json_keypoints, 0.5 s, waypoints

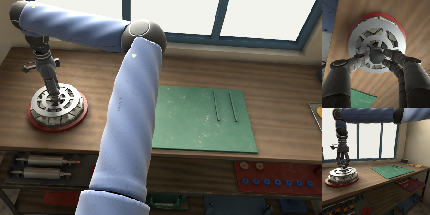R 793 138 124, -1 -1 -100, 87 49 -1, 35, tips 0 -30 177, 15 28 178, -15 27 178. Base. Camera -4 -320 986, 67 1 -74, 9 -99 7
{"arm": {"points": [794.0, 139.4, 244.0, 769.5, 124.8, 124.3, 817.0, 151.6, 123.8], "thumb": [0.0, -29.6, 176.6], "index": [15.2, 28.0, 177.6], "middle": [-15.2, 26.9, 177.7]}, "base": [0.0, 0.0, 0.000]}

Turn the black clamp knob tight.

{"arm": {"points": [794.5, 140.6, 243.7, 768.0, 123.0, 124.1, 819.2, 155.9, 123.4], "thumb": [0.0, -33.6, 176.7], "index": [15.2, 31.6, 177.4], "middle": [-15.2, 31.4, 177.6]}}
